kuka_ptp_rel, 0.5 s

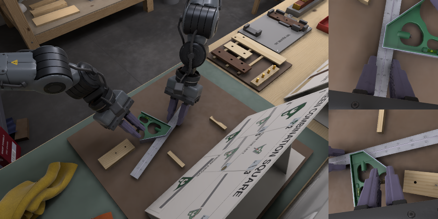R joints 75 41 -100 110 -40 -32 -50, 517 -82 59, 47 33 -82, 26 -94 -22, 13. L joints 88 26 -116 87 -37 5 -102, 543 44 28, 11 -42 -90, -96 -26 0, 25. Torso joints 623. Base. Camera 850 -277 622, -47 42 -78, 68 73 -1

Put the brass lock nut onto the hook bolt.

R: PTP_REL {A1 -1.05, A2 -8.23, A3 0.76, A4 -4.24, A5 -2.61, A6 -3.14, A7 3.53}
R: GRIP(0.3)
L: GRIP(0.1)
